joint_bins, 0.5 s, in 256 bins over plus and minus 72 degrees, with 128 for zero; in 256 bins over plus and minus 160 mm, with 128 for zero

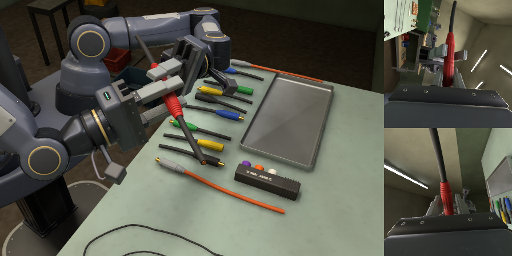R joints -22 27 -17 117 118 69 -57, 497 22 311, 46 87 17, -2 20 -98, 36. L joints 53 76 92 107 3 34 21, 450 18 318, 4 -98 20, 24 21 95, 21. Torso joints 478. Camera 776 -342 640, -42 62 -66, 82 57 1

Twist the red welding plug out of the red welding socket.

123 122 127 130 132 112 130 84 128 128 128 128 128 128 128 26 128
